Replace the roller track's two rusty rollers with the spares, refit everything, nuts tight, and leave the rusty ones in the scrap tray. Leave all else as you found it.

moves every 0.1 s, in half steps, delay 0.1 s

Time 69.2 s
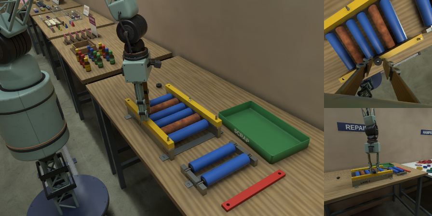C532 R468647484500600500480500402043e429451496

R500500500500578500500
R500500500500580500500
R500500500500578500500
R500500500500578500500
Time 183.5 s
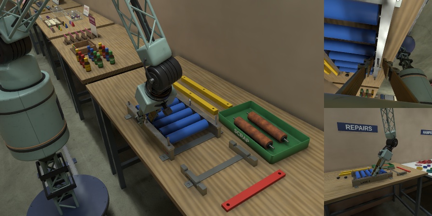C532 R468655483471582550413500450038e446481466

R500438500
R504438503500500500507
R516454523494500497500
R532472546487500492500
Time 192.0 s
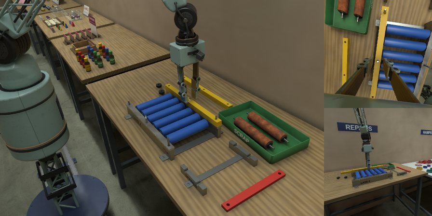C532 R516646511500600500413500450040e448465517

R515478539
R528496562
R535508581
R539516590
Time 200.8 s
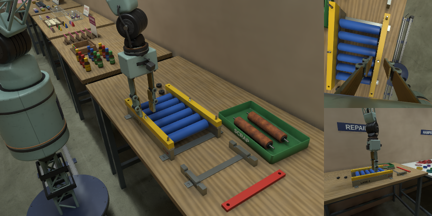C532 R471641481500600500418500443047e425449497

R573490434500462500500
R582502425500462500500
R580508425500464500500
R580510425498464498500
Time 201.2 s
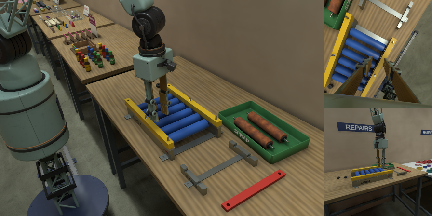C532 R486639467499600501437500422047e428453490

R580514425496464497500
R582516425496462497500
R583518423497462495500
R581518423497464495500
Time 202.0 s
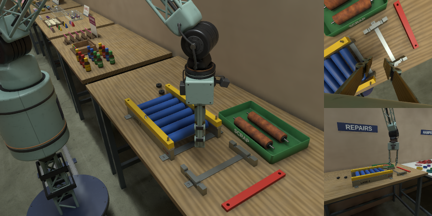C532 R521645434498600501490501401047e445477472

R582526425497464495500
R580528427497464495500
R580528427497462495500
R580532427497462495500
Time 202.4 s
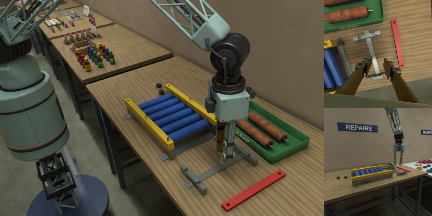C532 R538650417498600501518502402047e454494462

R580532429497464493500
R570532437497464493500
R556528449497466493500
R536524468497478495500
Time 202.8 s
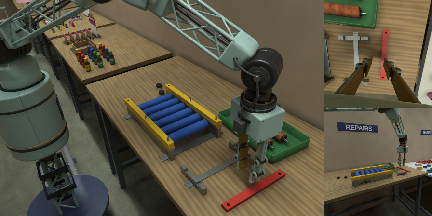C532 R553656403498600502544503410047e462517454

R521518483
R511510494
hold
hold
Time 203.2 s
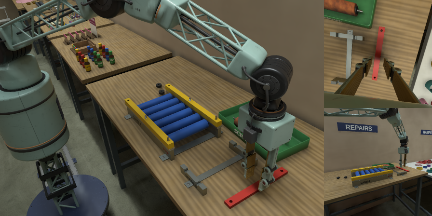C532 R557659399499600501550501414047e465526452

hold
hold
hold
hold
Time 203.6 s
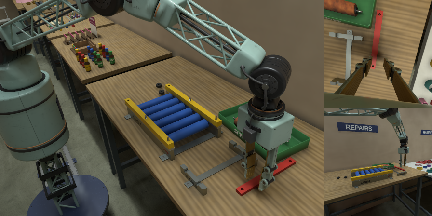C532 R557659399500600500550500413047e464525452

R514504515
R531506532
R547512547
R552514550
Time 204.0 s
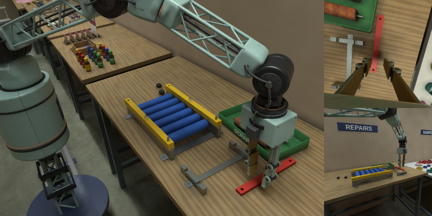C532 R562660404500600500550501413047e466527454

R547518545
R533524534
R517532517
R505538505
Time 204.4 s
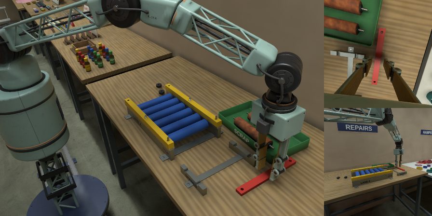C532 R571664413499600500550501413047e472536460

R500524498
hold
R500498500
R500502500500502498460
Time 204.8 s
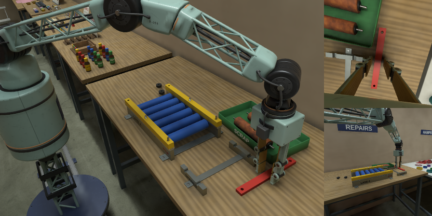C532 R571668413500600500550500413047e473539460

R500502500500500500460
R500498500500500500460
R500500500500500500460
R498500500500500500468
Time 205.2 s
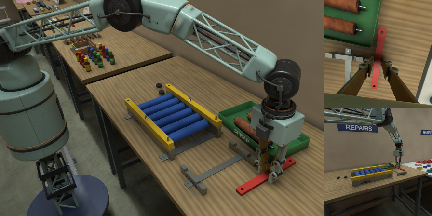C532 R571668413500600500550500413025e473539460

hold
hold
hold
R500476500
R502452500
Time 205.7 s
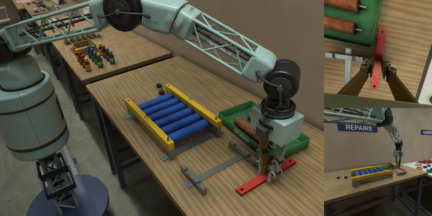C532 R571668412500600500550500413025e473539460

R500434500
R497438504
R479448517
R460454532
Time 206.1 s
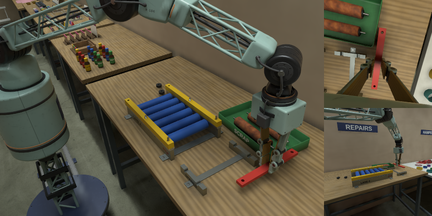C532 R571657413500600500550500413025e471530461

R439462548
R427466558
R420470563
R420474565
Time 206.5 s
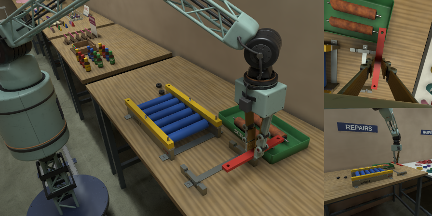C532 R559649422502600499550498413025e463507467

R420478565
R420480565
R418484565
R418486565
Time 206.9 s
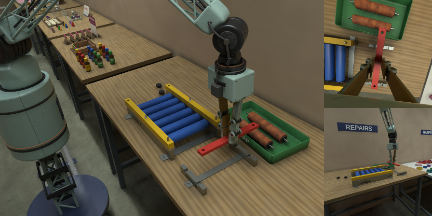C532 R541644437502600499550498413025e454486475

R419488567
R422490565
R431496555
R446500543
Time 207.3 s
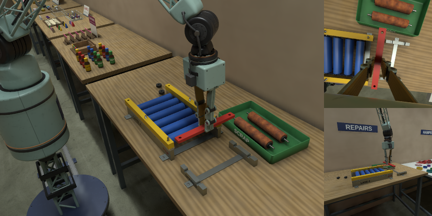C532 R523641451502600499550498413025e445471482

R467506529
R483508515
R495508505
hold
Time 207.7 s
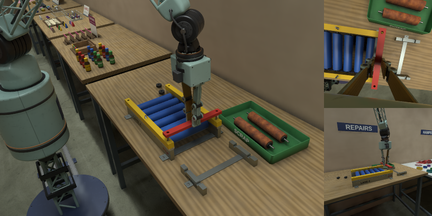C532 R515642458500600500550499413025e442467486

R500500500
hold
hold
R500502500
R500506500
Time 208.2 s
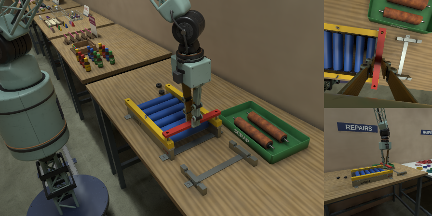C532 R514642458500600500550500413025e443468485

R500516500500498500500
R500522500
R500526500
R498522500
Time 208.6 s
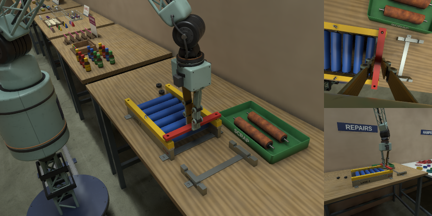C532 R514646458500600500550500414025e444470485

R500512500
hold
R500502500
hold
R500502500500500500517
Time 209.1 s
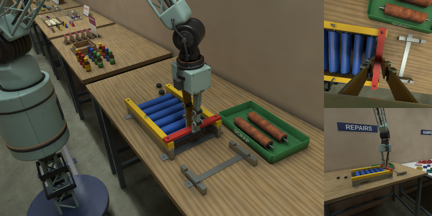C532 R514648458500600500550500414025e446471484

hold
hold
hold
hold
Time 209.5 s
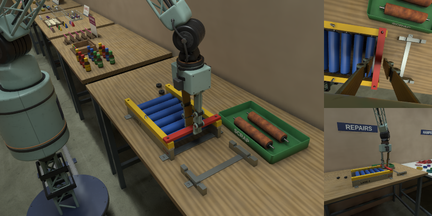C532 R514648458500600500550500414042e446471484

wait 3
R500480500
R497462504500498500506
R489456529500486500500
R484464558500472500500
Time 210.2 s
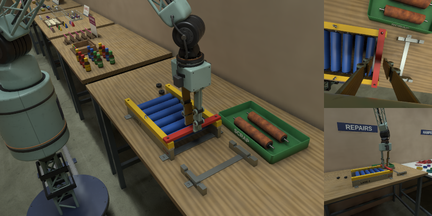C532 R514644459500600500551500414042e444469485

R478472581500464500500
R469478594500462502500
R468484600500464502500
R470486604502464502500
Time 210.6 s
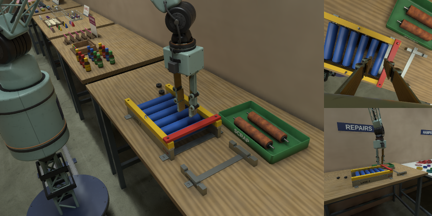C532 R509638475501600499570499429048e439460496

R468488602502464502500
R468492602504464503500
R470496602504464503500
R470498602504464503500
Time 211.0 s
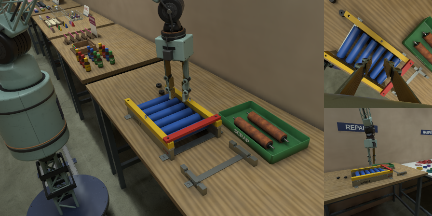C532 R503635497501600499587499451048e435454510

R468500604504464503500
R468502604504464501500
R468506602504464501500
R470510602504464503500
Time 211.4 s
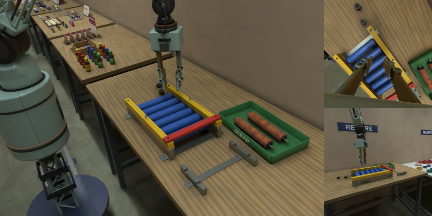C532 R496635520501600499597499477048e432450524

R470514602504464503500
R468520602504464503500
R470528600504464503500
R473536597504466501500
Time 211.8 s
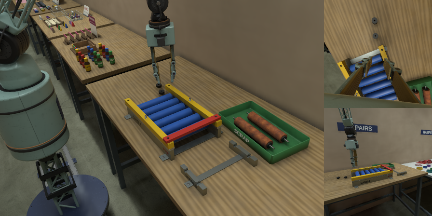C532 R489638542500600499600500504048e432450538

R472548589504464501500
R476558581504464501500
R484564558504464501500
R490560535504466501500
